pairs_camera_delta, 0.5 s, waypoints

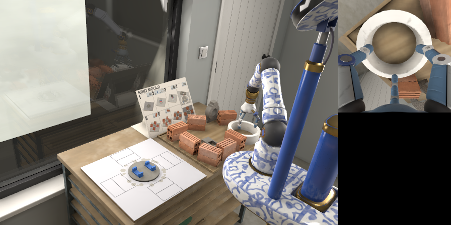R 471 69 1863, -8 88 46, -96 -20 22, 104, tips 0 -60 147, 52 30 147, -51 30 147. Base. Camera 984, 7 -88 -46

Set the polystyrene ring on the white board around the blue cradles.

position x=-4 y=+33 z=+19 rotation rx=+0.1 ry=+0.0 rz=+0.0 grip=+1 thumb thumb_x=+0 thumb_y=+0 thumb_z=+0 index index_x=+0 index_y=+0 index_z=+0 middle middle_x=+0 middle_y=+0 middle_z=+0
